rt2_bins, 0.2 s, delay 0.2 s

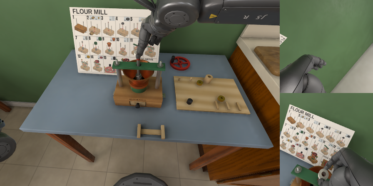R 506 34 1037, 1 33 -94, 100 -1 1, 12, tips 16 27 124, 15 62 126, 7 45 63, -10 43 56, -22 42 51. L 309 442 1122, 0 0 100, -97 -26 0, 96, tips 15 11 123, 21 -104 125, 4 -105 125, -12 -105 122, -28 -103 103. Base. Head 4 45. Camera 132 7 1291, 62 4 -79, 6 -100 -1

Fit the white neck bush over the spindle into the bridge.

0 127 128 123 128 128 128 255 128 128 128 128 128 128 128 128 128 128 128 128 128 128 128 128 128 128 128 128 128 0 128 128 128 128 128 128 128 128 128 128 128 128 128 128 128 128 128 128 128 128
